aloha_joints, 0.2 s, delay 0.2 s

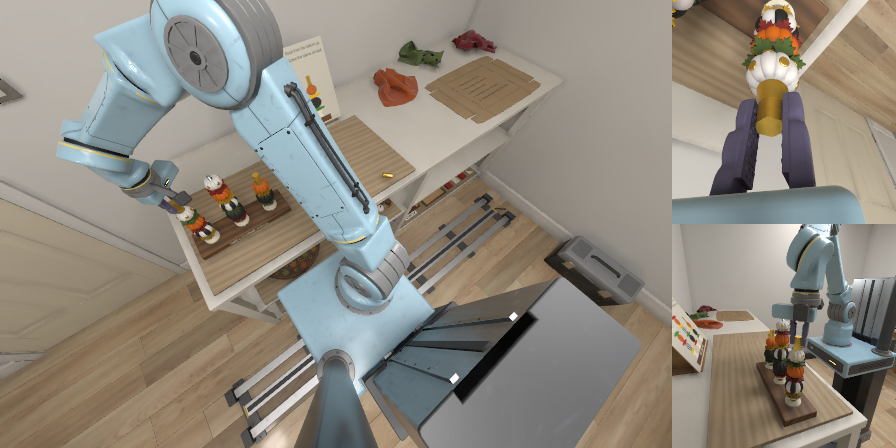R joints -16 31 31 99 -36 65 -12, 462 305 230, 0 0 -100, -74 68 0, 17. Torso joints 553. Camera -9 147 701, 37 -27 -89, -58 -81 0
[-0.272, 0.534, 0.535, 1.732, -0.630, 1.128, -0.202, 0.24, 0.553]

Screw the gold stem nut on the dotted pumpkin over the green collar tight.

[-0.405, 0.517, 0.339, 1.711, -0.507, 1.110, 0.613, 0.14, 0.553]
